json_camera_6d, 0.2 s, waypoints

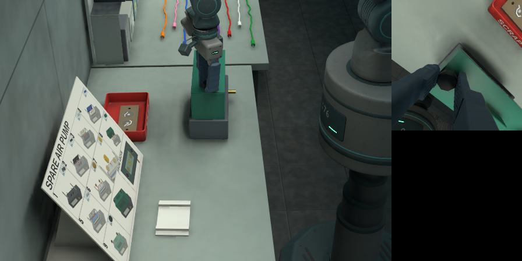R 27 -131 1780, 2 80 60, -42 -54 73, 29. Camera 1146, -2 -80 -60
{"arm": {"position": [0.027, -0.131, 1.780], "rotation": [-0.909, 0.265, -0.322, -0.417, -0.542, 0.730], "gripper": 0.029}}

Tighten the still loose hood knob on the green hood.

{"arm": {"position": [0.027, -0.131, 1.780], "rotation": [-0.909, 0.271, -0.318, -0.417, -0.537, 0.733], "gripper": 0.041}}
